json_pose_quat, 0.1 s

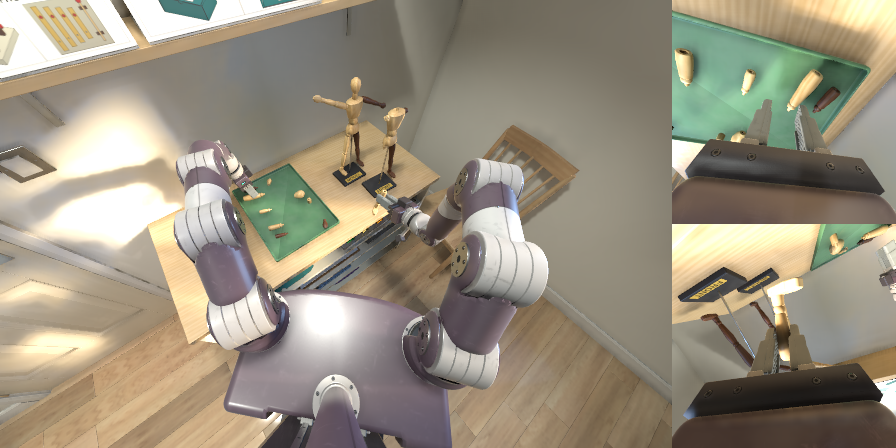R 531 -80 157, 71 65 -27, -60 76 25, 19. L 542 443 86, 14 -12 -98, 67 74 0, 35. Base. Camera 11 12 801, 51 8 -86, 15 -99 0
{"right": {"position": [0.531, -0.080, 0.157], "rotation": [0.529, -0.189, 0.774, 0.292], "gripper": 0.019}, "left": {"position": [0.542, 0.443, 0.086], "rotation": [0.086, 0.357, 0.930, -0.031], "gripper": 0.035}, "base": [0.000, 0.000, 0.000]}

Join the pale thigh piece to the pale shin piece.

{"right": {"rotation": [0.529, -0.189, 0.774, 0.293], "gripper": 0.000}, "left": {"position": [0.550, 0.468, 0.083], "rotation": [0.067, 0.472, 0.879, 0.020]}}
